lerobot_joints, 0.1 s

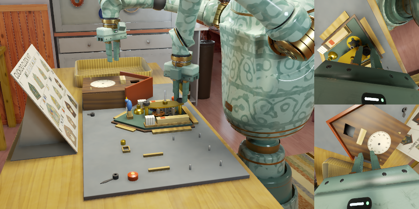R joints 115 43 -102 89 -113 108 -114, 540 -250 175, 0 0 -100, 83 56 0, 21. L joints 140 -5 -131 119 132 -44 147, 336 1 82, 0 -1 -100, -67 74 0, 23. Torso joints 296. Base. Camera 641 1027 475, -20 -91 -36, -98 21 -1
{"right_j1.pos": 115.2, "right_j2.pos": 43.0, "right_j3.pos": -102.2, "right_j4.pos": 89.4, "right_j5.pos": -112.8, "right_j6.pos": 108.1, "right_j7.pos": -113.9, "right_grip.pos": 19, "left_j1.pos": 140.0, "left_j2.pos": -4.6, "left_j3.pos": -130.7, "left_j4.pos": 119.2, "left_j5.pos": 131.8, "left_j6.pos": -43.9, "left_j7.pos": 146.7, "left_grip.pos": 21, "t1.pos": 296.3, "forward.pos": 0.0, "left.pos": 0.0, "turn_left.pos": 0.0}

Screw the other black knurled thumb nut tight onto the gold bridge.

{"right_j1.pos": 115.3, "right_j2.pos": 42.9, "right_j3.pos": -102.3, "right_j4.pos": 89.3, "right_j5.pos": -112.8, "right_j6.pos": 108.2, "right_j7.pos": -114.0, "right_grip.pos": 19, "left_j1.pos": 137.3, "left_j2.pos": -2.4, "left_j3.pos": -128.4, "left_j4.pos": 119.1, "left_j5.pos": 129.1, "left_j6.pos": -48.1, "left_j7.pos": 133.5, "left_grip.pos": 18, "t1.pos": 295.8, "forward.pos": 0.0, "left.pos": 0.1, "turn_left.pos": 0.0}
